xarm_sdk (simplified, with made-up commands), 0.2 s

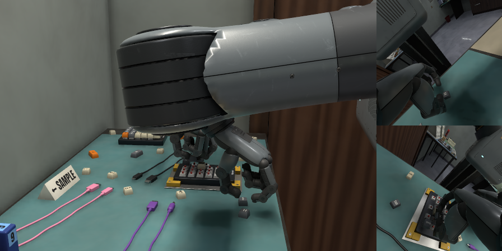R 459 -133 42, 0 2 -100, -100 4 0, 4, tips 17 31 107, 25 59 109, 6 44 66, -13 41 59. L 318 15 33, 0 1 -100, 100 -4 0, 9, tips 17 -28 108, 26 -65 109, 6 -44 75, -13 -40 66. Camera 243 672 348, 26 -93 -26, -96 -27 0
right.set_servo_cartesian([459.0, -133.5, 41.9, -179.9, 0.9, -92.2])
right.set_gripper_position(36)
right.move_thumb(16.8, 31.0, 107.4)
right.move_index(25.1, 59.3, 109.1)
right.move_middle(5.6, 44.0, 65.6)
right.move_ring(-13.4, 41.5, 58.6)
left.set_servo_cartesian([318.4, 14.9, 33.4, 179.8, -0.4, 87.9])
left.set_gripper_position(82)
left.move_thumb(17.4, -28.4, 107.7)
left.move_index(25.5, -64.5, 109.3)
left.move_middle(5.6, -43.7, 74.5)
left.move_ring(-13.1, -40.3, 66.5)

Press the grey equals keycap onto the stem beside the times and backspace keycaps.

right.set_servo_cartesian([458.9, -134.5, 41.4, -179.9, 1.0, -92.2])
right.set_gripper_position(0)
right.move_thumb(17.9, 34.3, 106.0)
right.move_index(25.1, 55.3, 107.1)
right.move_middle(5.6, 44.0, 66.3)
right.move_ring(-13.3, 41.1, 58.8)
left.set_servo_cartesian([318.8, 14.6, 33.5, 179.9, -0.4, 88.0])
left.set_gripper_position(83)
left.move_thumb(17.3, -28.0, 107.7)
left.move_index(25.4, -64.5, 109.3)
left.move_middle(5.6, -43.7, 74.6)
left.move_ring(-13.2, -40.1, 66.4)
